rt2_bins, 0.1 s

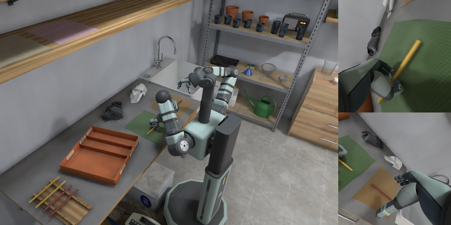R 362 -223 1104, 1 1 -100, 100 0 1, 81, tips 13 -10 103, 18 89 104, 3 90 105, -11 90 102. L 430 30 853, -4 21 -98, -99 -13 1, 2, tips 15 -28 90, 15 -47 92, 6 -37 54, -8 -36 48. Base. Camera -451 980 2039, 48 -62 -62, -77 -64 3

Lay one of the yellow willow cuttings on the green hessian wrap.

0 128 128 128 128 128 128 0 128 128 128 128 128 128 128 128 128 128 128 128 128 129 127 128 128 128 255 128 128 128 128 128 128 128 128 128 128 128 128 128 128 128
